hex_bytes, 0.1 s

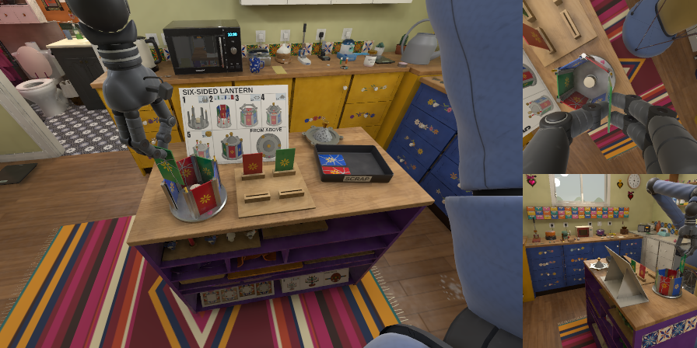R -242 281 393, 0 100 0, -38 -1 -92, 0, tips 0 -10 175, 15 9 177, -15 9 177. Camera 554, 0 68 73, 100 0 0

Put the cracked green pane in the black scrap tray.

8BF7057CA7D47F28A8FF3800800800800800800800800800
